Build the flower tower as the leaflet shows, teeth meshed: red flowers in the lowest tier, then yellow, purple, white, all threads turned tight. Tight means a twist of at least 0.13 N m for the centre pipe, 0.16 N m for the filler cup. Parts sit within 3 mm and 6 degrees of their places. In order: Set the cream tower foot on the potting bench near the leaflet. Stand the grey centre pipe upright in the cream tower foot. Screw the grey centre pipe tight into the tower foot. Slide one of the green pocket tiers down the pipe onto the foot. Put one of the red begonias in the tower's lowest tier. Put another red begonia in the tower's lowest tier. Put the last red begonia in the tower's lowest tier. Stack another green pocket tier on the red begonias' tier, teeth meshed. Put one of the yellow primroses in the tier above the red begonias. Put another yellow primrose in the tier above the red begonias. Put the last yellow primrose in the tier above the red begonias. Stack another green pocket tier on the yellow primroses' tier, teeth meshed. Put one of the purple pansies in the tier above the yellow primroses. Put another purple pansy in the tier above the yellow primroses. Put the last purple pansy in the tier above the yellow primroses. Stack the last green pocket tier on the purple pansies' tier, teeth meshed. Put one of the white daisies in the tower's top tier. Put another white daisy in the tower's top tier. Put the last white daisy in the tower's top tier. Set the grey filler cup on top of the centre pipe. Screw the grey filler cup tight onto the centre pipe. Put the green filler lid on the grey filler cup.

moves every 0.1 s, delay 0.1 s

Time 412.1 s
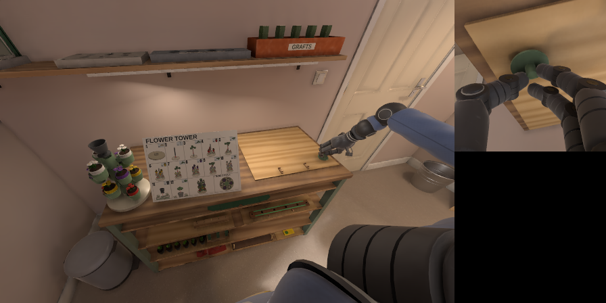C539 R645649430484590541402483500002t500487676i515517678m485506676e684576290 E475539

hold
Ri500492498
R499497498
R498488498
R493477497t500504499i500493498m500500501
R478474492499499500500t500502499i500495498m500502501e499499505
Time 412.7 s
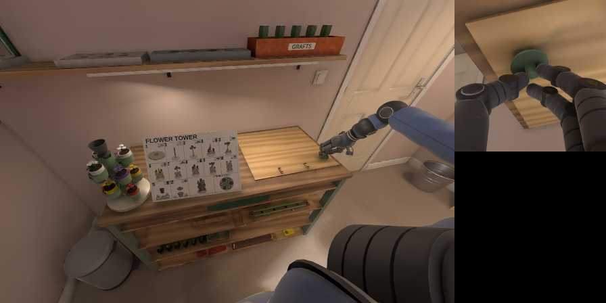C539 R644646429484590541402483500002t500487676i515517678m485505675e684575289 E475539

R463476488498499501500e498499508
R455477487498500502500i500494498e498496510
R453478486498500502500t500504498e498494511
R453480485498499502500t500505498i500494498m500499500e498493512
R452479485498499502500t500506498i500493498e497491515
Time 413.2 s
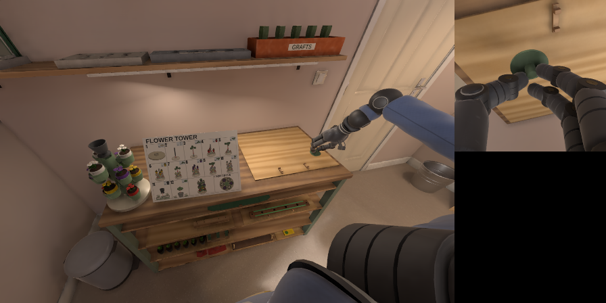C539 R620633422482590539402481500003t500486676i515517678m485507676e684573295 E475539

R451479485498499502500i500492497m500498499e496492517
R452479485498499502500e496491517
R453479485498499502500e495489519
R452479485497499502500
R452479485497499503500
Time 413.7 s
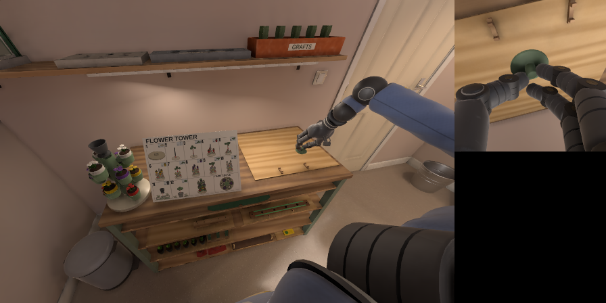C539 R597624415480591536402478500002t500487676i515517678m485505676e682569303 E475539

R452479485
R452479485498499502500
R452478485498499502500
R453479485498499502500
R453479485498499503500
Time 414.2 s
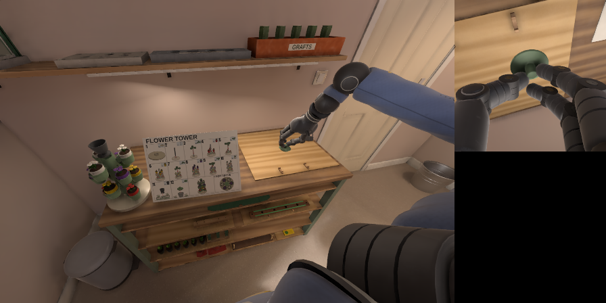C539 R571613407477591533403475500002t500487676i515517678m485505676e677557317 E475539

R452479485498499503500
R453479485498499502500
R452479485497499502500t500504499i500493498m500500501e480474529
R452480485498499502500t500505498i500492497e480473527
R453480486499499502500t500506498m500499500e477472526
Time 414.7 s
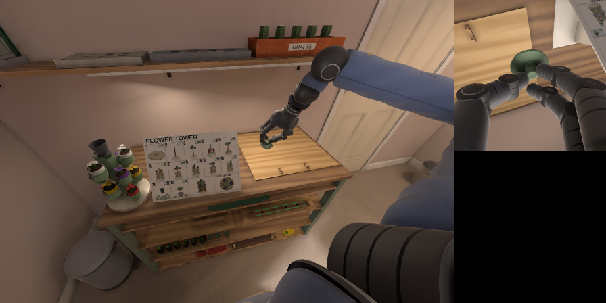C539 R542602398473592529404472499002t500487676i515517678m485505676e664540338 E475539

R451481487498499502500i500491497e476472527
R452482488e473472527
R451482489499499502500e469474527
R450483489t500505498i500492497e468474526
R451485489t500506498i500491497e466471524
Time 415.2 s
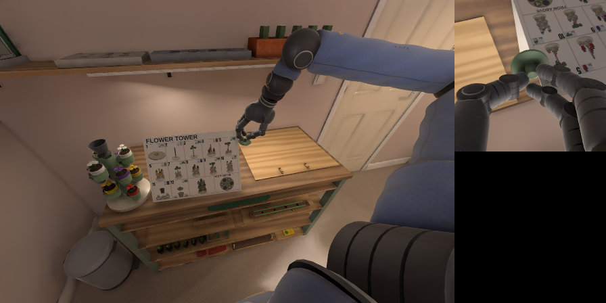C539 R518593392471592527405470499001t500487676i515517678m485505676e650525352 E475539

R449486490t500505498i500492497e462463521
R450486491t500504499i500493498m500501501e460463518
R450486491t500503499e459469518
R449486491t500502499i500494498m500502501e456475519
R450486491e456479518
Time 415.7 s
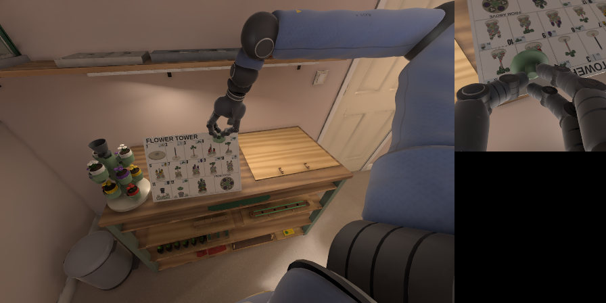C539 R490586388471592527405470499002t500487677i515517678m485505677e625503365 E475539

R450486490m500502500e455479515
R450486488500500501500i500495498e454480513
R450485487e455482511
R451485486e454482508
R450485486e453483506
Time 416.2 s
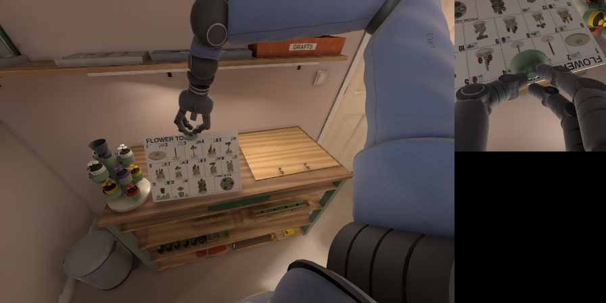C539 R462579382471592526405470500003t500486676i515517678m485507677e596489373 E475539

R451485486e453484504
R452486486e454486503
R450486487501500500500e451486501
R449488488502500499500e447487499
R450490489503500499500e446488496
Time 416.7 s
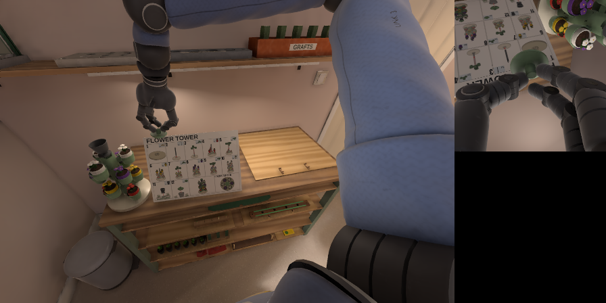C539 R435572375471592527404470499003t500486676i515517678m485507677e567478374 E475539

R450492491503501498500e445479487
R449494493504501498500t500504499i500494499m500499500e442472478
R449495493504501497500e442480479
R449497494505501496500t500504498i500494498e438490482
R449498497506501496500t500505498i500493497m500498499e438496482
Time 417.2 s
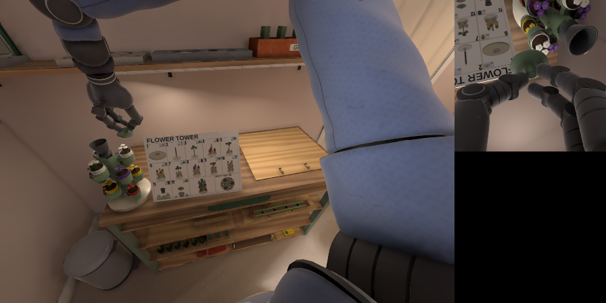C539 R407569372477592533403476500003t500486677i515517679m485507677e534466365 E475539

R452499497505501497500t500506498i500492497e441491473
R457499497505501497500t500506497m500498499e447485466
R468497496504501498500t500507497i500492497e460491474
R481498497503501499500
R492499500502500500500t500505498
